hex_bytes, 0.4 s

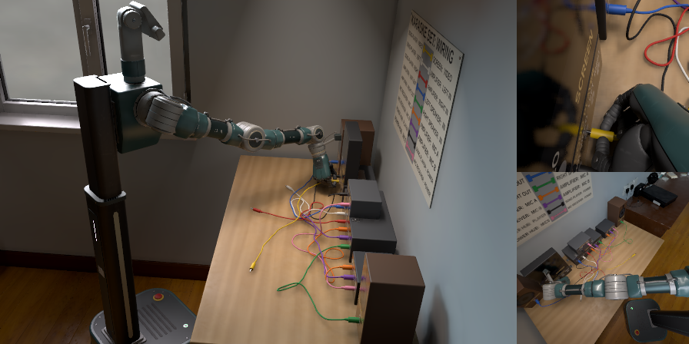R 337 957 1756, 58 77 28, -21 47 -86, 0, tips 16 35 106, 19 56 108, 6 45 63, -10 43 55, -22 42 51. Base. Camera 1767, 1 46 89, 100 -2 0

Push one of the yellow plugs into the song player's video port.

8357EB80F80186980EFFF8008008008008008008008008008008008008008008007FD802801
